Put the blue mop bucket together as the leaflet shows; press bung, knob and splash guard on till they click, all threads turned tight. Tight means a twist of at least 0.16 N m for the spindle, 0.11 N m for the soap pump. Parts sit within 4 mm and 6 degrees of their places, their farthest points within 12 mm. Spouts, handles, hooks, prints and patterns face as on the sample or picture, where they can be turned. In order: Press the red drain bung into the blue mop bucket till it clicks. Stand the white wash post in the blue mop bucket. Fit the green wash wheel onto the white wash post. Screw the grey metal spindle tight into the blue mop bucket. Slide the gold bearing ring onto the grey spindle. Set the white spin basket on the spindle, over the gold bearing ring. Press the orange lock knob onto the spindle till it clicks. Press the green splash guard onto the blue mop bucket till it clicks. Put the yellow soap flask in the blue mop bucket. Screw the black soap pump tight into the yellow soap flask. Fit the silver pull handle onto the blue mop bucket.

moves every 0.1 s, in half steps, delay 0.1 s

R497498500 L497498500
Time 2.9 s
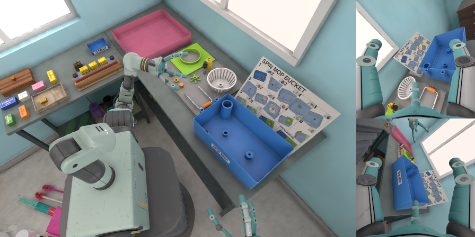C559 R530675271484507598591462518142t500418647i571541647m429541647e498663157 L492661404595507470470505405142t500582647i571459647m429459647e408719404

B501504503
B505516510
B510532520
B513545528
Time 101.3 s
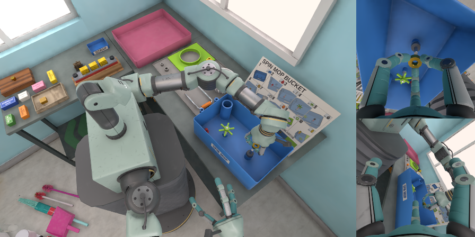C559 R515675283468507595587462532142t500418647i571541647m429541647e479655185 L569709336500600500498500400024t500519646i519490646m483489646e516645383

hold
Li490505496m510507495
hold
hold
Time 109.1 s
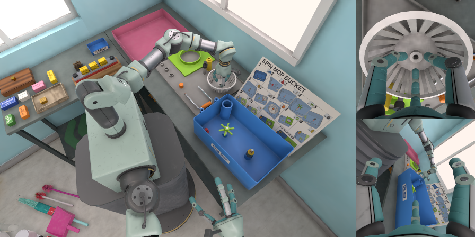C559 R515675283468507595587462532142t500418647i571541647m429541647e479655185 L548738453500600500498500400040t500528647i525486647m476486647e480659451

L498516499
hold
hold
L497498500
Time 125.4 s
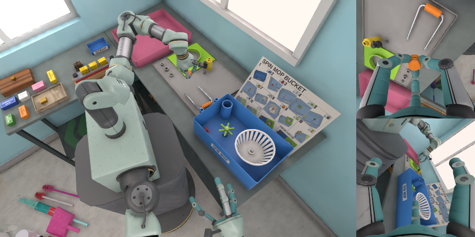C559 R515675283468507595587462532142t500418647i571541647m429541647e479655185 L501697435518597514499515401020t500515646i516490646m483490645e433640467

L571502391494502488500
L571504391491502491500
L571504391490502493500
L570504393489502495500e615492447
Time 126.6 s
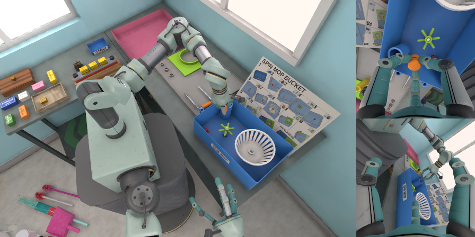C559 R515675283468507595587462532142t500418647i571541647m429541647e479655185 L540699377522597501498501400020t500515646i516490646m483490645e492636438

L573504392495500514500
L573504392497500515500
L573504392501500516500
L572508394501500516500
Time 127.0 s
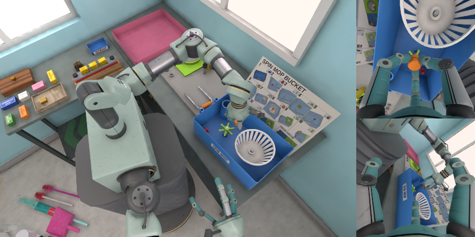C559 R515675283468507595587462532142t500418647i571541647m429541647e479655185 L555701356512599498498498400020t500515646i516490646m483490645e509637412

L570514400503500517500
L562520411502500514500
L542528439503500510500
L522534466t500473483i465520472m536519472
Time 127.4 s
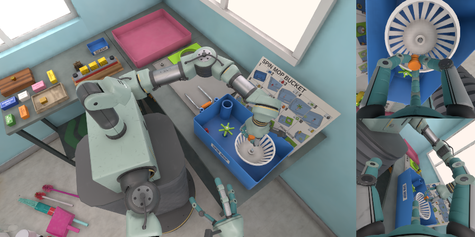C559 R515675283468507595587462532142t500418647i571541647m429541647e479655185 L566704339501600500497500400020t500515646i516490646m483490645e516641387

L507526490
L502514501498500499500
hold
L496498502
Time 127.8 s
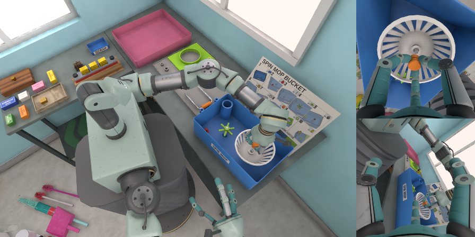C559 R515675283468507595587462532142t500418647i571541647m429541647e479655185 L569708336500600500497500400020t500515646i516490646m483489645e516643384

hold
hold
hold
hold
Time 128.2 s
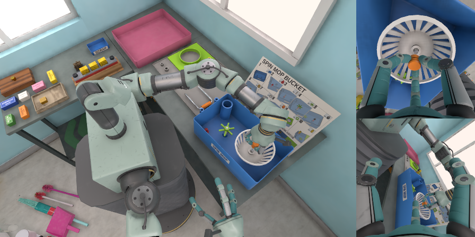C559 R515675283468507595587462532142t500418647i571541647m429541647e479655185 L568708336500600500497500400020t500515646i516490646m483489645e516643384

hold
L495498504
hold
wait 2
L496510499502500501500i464519471
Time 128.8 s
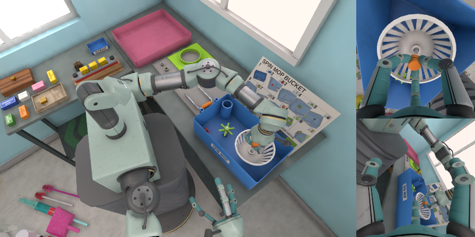C559 R515675283468507595587462532142t500418647i571541647m429541647e479655185 L568708336500600500497500400020t500515646i516490646m483489645e516643385

L497524498
L496536495500500503500
L496538495
L497532498
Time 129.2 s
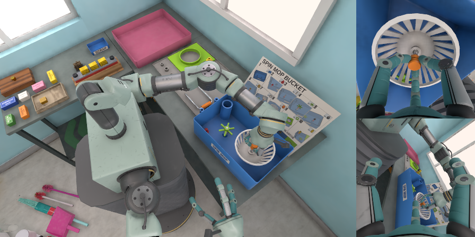C559 R515675283468507595587462532142t500418647i571541647m429541647e479655185 L568714335499600500497500400020t500515646i516490646m483489645e517647383

L496526499
L497518500
L497516500
hold
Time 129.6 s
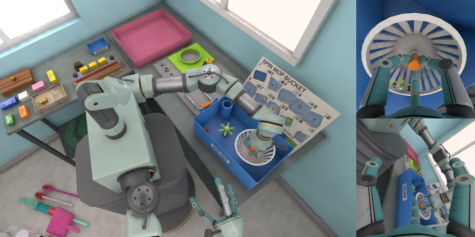C559 R515675283468507595587462532142t500418647i571541647m429541647e479655185 L568718335499600500497500400020t500515646i516490646m483489645e517650383

L496504502
hold
hold
hold
L496504502
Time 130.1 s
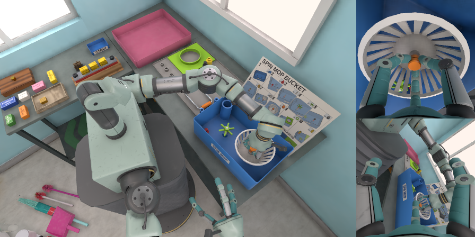C559 R515675283468507595587462532142t500418647i571541647m429541647e479655185 L568719335499600500497500400020t500515646i516490646m483489645e517650383

L496512502
L496518502
L496520502
L496526502
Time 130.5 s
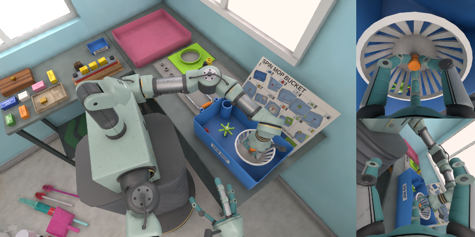C559 R514675283468507595587462532142t500418647i571541647m429541647e479655185 L568720335499600500498500400020t500515645i516490645m483489645e517651383

L498532503502500501500
L498532503t500473482i466521472m534521473
hold
hold
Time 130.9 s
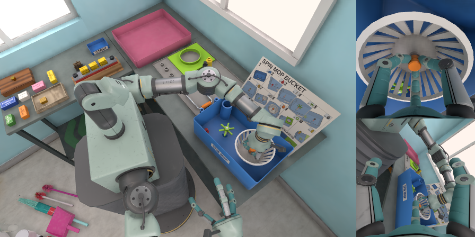C559 R514675283468507595587462532142t500418647i571541647m429541647e479655185 L568721335500600500498500400020t500515645i516490645m483490645e517652382

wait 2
L496518502
L496508502
L496500502
L496494502
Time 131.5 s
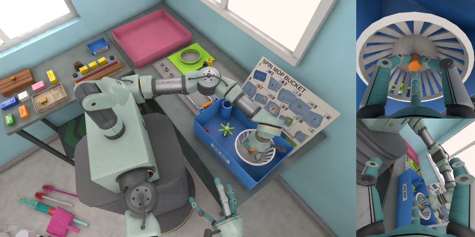C559 R515675283468507595587462532142t500418647i571541647m429541647e479655185 L568721335499600500498500400020t500515645i516490645m483490645e517652382

L496492502
hold
hold
L496496502t500478487i473516481m528516481
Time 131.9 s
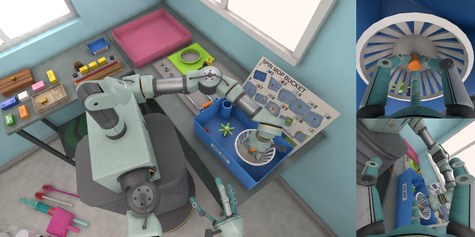C559 R515675283468507595587462532142t500418647i571541647m429541647e479655185 L568721335499600501498501400020t500515645i516490645m483490645e517651382

Lt500492496i490506495m510506495
Lt500501500i501500500m499500500
L496494502t500502500i501499500m498499500
L497478500t500503500i502499500m498499500
L497456500t500503500i502498500m497498500
L497426500t500508500i505497500m495497500
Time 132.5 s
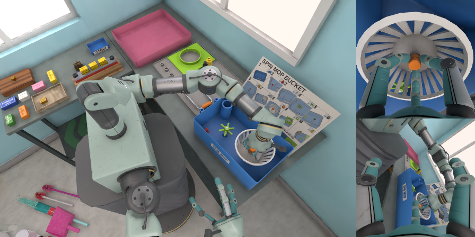C559 R515675283468507595587462532142t500418647i571541647m429541647e479655185 L568719335499600501498501400027t500519646i519489646m480489646e517649382

L496406502t500507501m496497501
L496392502t500505501m498498501
L496386502t500502501
L497386500
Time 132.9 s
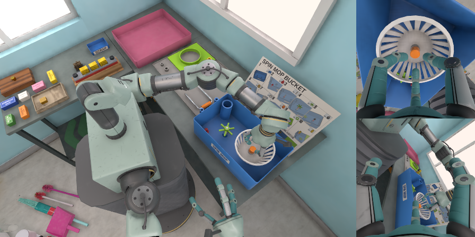C559 R515675283468507595587462532142t500418647i571541647m429541647e479655185 L568703335499600501498501400039t500527646i524486646m476486647e515638382

L497386500t500501500
L497388500i500500501
L496392502
L496408502
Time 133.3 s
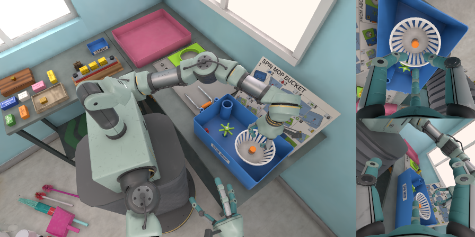C559 R515675283468507595587462532142t500418647i571541647m429541647e479655185 L568684335499600501497501400040t500528647i524486647m476486647e512627378

L494428501
L494458501
hold
hold
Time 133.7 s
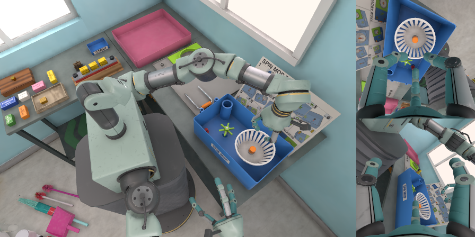C559 R515675283468507595587462532142t500418647i571541647m429541647e479655185 L568672335499600501497501400040t500528647i524486647m476486647e510622374

hold
hold
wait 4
B500500495
B500501482
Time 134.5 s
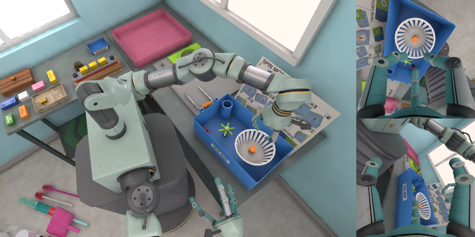C559 R515675283468507595587462532142t500418647i571541647m429541647e478655185 L568672335499600501497501400040t500528647i524486647m476486647e511622374

B500502463
B499502447
B499502438
B499502438
